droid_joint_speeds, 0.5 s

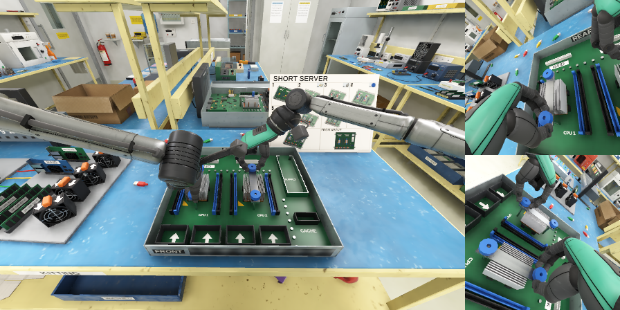R joints 100 36 -93 81 118 -62 -49, 553 -58 82, 0 -1 -100, 7 100 -1, 18, tips 15 29 124, 23 61 125, 6 63 125, -10 40 59, -21 40 54. L joints 131 34 -122 127 70 -79 119, 450 102 81, -1 -1 -100, -90 -44 1, 18, tips 16 -31 124, 24 -65 125, 6 -63 125, -9 -40 59, -21 -40 53. Torso joints 220. Base. Camera 159 0 433, 79 0 -61, 0 -100 0

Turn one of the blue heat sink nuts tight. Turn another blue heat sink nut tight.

[0.50, 0.10, -0.60, 0.64, -1.18, 0.50, 2.58, 0.97, -0.001, 0.002, 0.000, 0.000, 0.000, 0.000, 0.000, 0.000, 0.000, -0.002, 0.002, -0.003, -0.001, 0.004, -0.006, 0.10, 0.55, -0.21, 0.07, -0.08, 1.04, -1.75, 0.96, 0.000, 0.000, 0.001, 0.000, -0.001, 0.001, 0.000, 0.002, -0.001, 0.000, -0.004, -0.003, -0.001, -0.002, -0.003, 0.001, 0.000, 0.000, 0.000]
